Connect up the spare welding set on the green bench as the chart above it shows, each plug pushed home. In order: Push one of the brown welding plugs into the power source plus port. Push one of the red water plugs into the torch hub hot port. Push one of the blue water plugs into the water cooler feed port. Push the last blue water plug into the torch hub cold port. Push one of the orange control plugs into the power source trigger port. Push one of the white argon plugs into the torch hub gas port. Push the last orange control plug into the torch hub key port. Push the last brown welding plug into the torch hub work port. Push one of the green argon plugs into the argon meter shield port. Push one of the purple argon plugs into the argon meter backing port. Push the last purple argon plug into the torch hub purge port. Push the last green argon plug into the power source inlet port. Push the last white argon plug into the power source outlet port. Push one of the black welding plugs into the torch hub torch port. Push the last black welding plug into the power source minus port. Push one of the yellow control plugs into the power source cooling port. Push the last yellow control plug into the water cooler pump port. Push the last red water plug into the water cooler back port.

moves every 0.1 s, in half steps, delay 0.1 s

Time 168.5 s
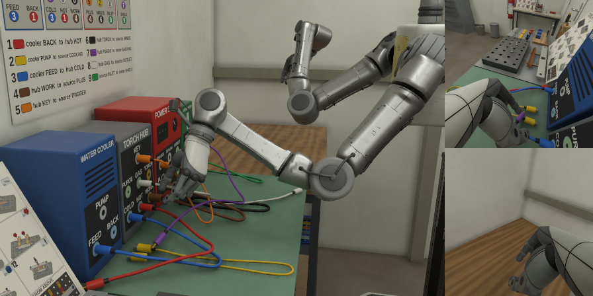C516 R565555710459591489479503598018t515527634i516575636m507547580r489543571e574571639 L468596486438578505463466586017t515473634i516425635m507453581r489457572e566590499

L521510491516468500500
L521510493516468500500e490500542
L521510493516468500500e489502552
L523510493516466500500e488500556
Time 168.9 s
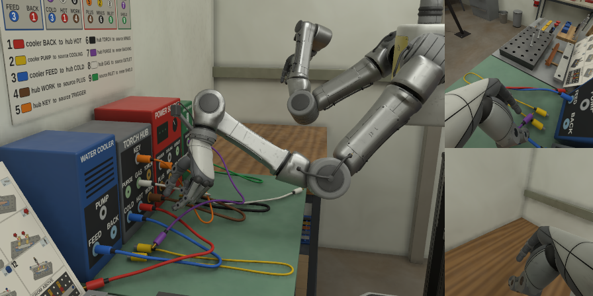C516 R565555710459591489479503598018t515527634i516575636m507547580r489543571e574571639 L472598483437578500445456571017t515472634i516425635m507453581r489457572e565591507

L523510491516466500500e489496550
L521510491516468500500e487492548
L521510491516468500500e485488553
L517508493512474500500e486488544
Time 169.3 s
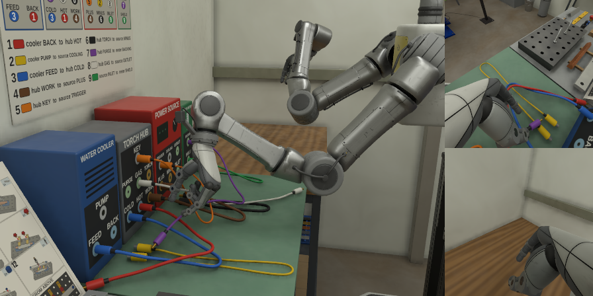C516 R565555710459591488479503598018t515527634i516575636m507547580r489543571e574572639 L477601481437578495431448550017t515472634i516425635m507453581r489457572e562590518

Le491492523
L504498499500496500500
hold
hold
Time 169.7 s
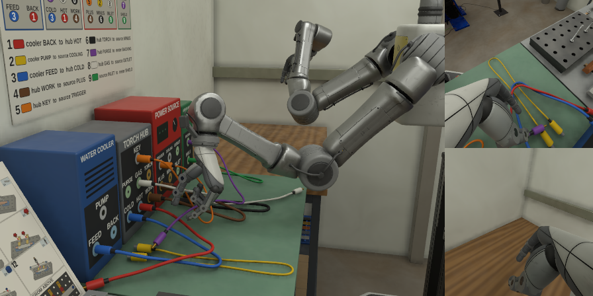C516 R565555710459591488479503598018t515527634i516575636m507547580r489543571e574571639 L478602481438578492427446541017t515472634i516425635m507453581r489457572e562590521

hold
hold
L504498497
hold
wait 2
